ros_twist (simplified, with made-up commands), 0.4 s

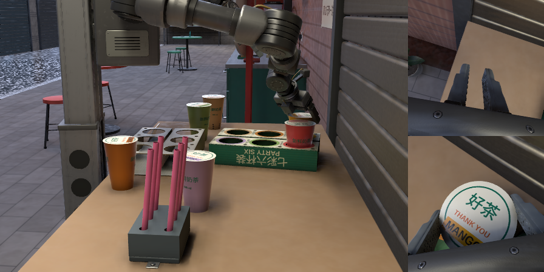R 605 6 131, 52 45 -72, 66 -76 0, 93. L 536 447 306, 61 -5 -79, -9 -100 0, 20. Base. Camera 144 -1583 469, 8 97 -24, 100 -8 0

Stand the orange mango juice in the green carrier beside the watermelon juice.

right_twist: {linear: {x: 0.000, y: -0.001, z: -0.002}, angular: {x: 0.00, y: 0.00, z: 0.00}}
right_gripper: {position: 0.104}
left_twist: {linear: {x: 0.000, y: -0.001, z: 0.001}, angular: {x: 0.00, y: 0.00, z: 0.00}}
left_gripper: {position: 0.060}
cmd_vel: {linear: {x: 0.000, y: 0.000}, angular: {z: 0.000}}
